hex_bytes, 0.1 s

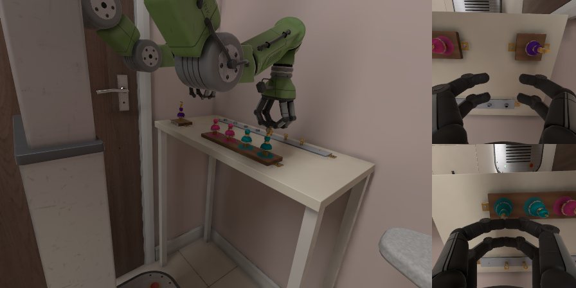R 182 163 650, 0 100 0, -65 0 76, 0, tips 19 -4 126, 18 7 127, -18 5 130, -18 -5 130. L -53 134 989, 0 100 0, -64 0 77, 45, tips 18 30 131, 18 -31 131, -18 -31 131, -18 31 131. Base. Camera 257, 2 32 95, 100 -7 0

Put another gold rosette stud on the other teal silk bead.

7F58077C7800800800FFF8007D082280082E8358008368378007CD8357FA7FE802800800800A37800800800800800800800800800800800800800800800
